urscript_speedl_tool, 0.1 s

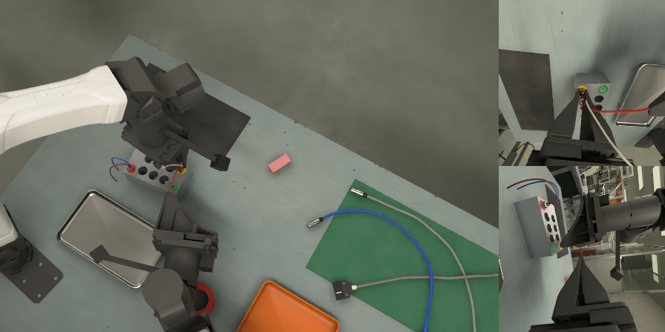R -138 848 258, 12 11 99, 1 -99 11, 0. L -127 898 335, -1 100 -1, -60 -1 -80, 9. Camera 962, 0 94 35, 100 0 0

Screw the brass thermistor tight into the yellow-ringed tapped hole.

speedl(in_tool([0.000, 0.000, 0.000, 0.00, 0.00, 0.00]), a=5) # right
rq_move(255) # right
speedl(in_tool([0.001, 0.000, 0.000, 0.02, -0.05, 1.14]), a=5) # left
rq_move(230) # left
